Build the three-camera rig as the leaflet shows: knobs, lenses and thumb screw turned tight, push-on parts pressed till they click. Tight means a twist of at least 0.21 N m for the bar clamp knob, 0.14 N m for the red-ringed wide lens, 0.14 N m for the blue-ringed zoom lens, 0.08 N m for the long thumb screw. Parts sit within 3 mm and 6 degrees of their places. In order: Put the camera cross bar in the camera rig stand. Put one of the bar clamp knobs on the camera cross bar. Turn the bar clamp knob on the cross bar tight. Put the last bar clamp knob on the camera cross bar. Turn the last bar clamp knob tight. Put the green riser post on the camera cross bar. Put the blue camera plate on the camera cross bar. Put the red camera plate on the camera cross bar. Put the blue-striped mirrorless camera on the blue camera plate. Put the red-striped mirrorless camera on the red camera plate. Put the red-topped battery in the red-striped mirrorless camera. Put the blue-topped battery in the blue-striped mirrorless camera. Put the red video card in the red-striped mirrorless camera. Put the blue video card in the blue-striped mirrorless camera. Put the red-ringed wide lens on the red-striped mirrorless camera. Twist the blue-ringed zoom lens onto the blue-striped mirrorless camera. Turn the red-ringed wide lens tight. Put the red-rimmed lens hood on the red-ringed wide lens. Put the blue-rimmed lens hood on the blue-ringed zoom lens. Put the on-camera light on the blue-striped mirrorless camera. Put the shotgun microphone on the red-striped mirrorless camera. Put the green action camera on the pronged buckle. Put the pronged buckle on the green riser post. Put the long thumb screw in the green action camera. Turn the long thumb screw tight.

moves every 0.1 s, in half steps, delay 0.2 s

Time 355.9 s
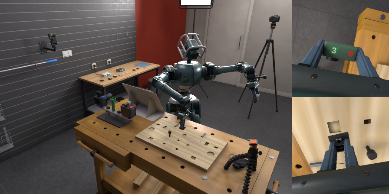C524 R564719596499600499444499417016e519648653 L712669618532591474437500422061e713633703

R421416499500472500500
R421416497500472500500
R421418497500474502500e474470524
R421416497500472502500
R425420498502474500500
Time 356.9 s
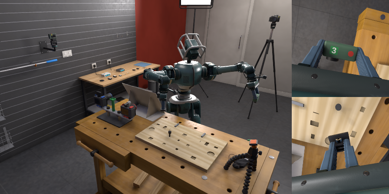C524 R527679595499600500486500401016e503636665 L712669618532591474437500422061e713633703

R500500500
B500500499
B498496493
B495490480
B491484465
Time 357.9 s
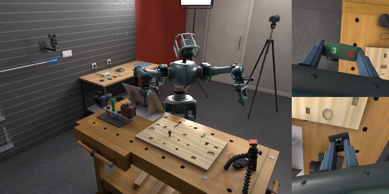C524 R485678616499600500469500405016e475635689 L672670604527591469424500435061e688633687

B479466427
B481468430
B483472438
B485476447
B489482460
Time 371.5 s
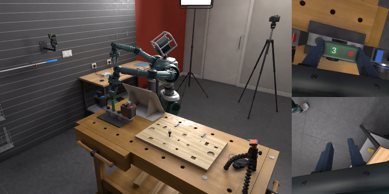C524 R407665863500600501400500509030e472632890 L423681670475591467420500559061e509638672

L500500500
L500496500
hold
hold
L500498500
L500500500
hold
L500502500
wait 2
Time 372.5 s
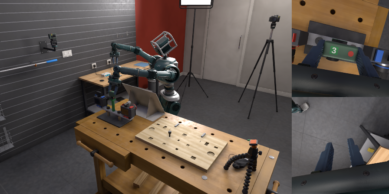C524 R407665863500600501400500509030e472632890 L423681670476591468420500560061e509638672

L500502500500500500515
hold
hold
hold
L502492502
L505478507
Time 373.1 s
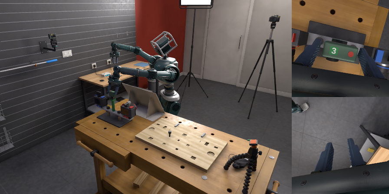C524 R407665863500600501400500509030e472632890 L423681670476591467420500560076e509639672

L513458510496500501466
L521442509491498503500
L530440489481492503500
L536454453465486506500
L546482430462482508500
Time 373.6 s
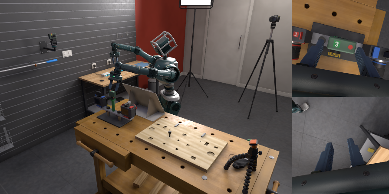C524 R407665863500600501400500509030e472632890 L427672671475590463419501559060e511635672

L559508426473478506500
L570530432489476504500
L579546436501474504500e564520458
L587554437508470503500
L591556438508468503500
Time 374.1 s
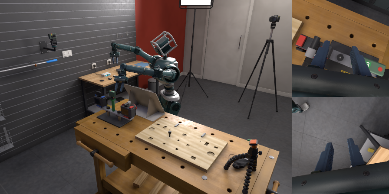C524 R407665863500600500400500509030e472632890 L442672655480578441409508542042e521634665

L591556438508466503500
L589556438508462503500
L591554438506458503500
L591554438504458503500
L591554438502456500500
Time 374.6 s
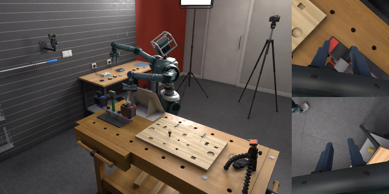C524 R407665863500600500400500509030e472632890 L465686639495581442401502512042e540642656

L591554438500454500500
L593554438498454498500
L593552438497452495500
L593550440493452493500e525514498
L593552438490450488500e516512499
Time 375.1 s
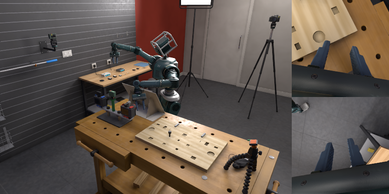C524 R407665863500600500400500509030e472632890 L490700624518582445404502472042e554651653

L595550439486450486500e506512499
L595548439481450481500e494508501
L595546440476452474500e476510500
L595544440471452469500
L592540444465454464500
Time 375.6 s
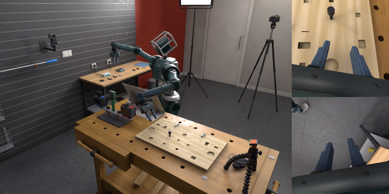C524 R407665863500600501400500509030e472632890 L516714608552570451427507432042e557654652

L584536447462458461500
L561534461467468466500
L538538478476480476500
L516532490488492488500
L505520497495498495500
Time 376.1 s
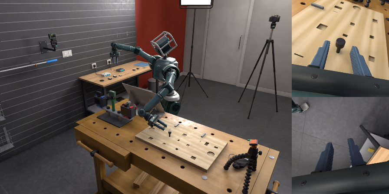C524 R407665863500600501400500509030e472632890 L537723595585535461458501409042e542662654

L500508498
hold
hold
hold
L509504495502500500500
L520508489
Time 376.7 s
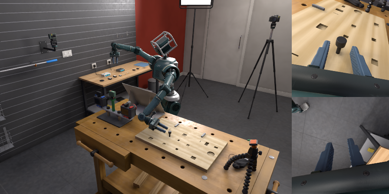C524 R407665863500600501400500509030e472632890 L538727595587530461460499408042e536667656

L535512481
L540514480
L533512485
L518506491
L505502497
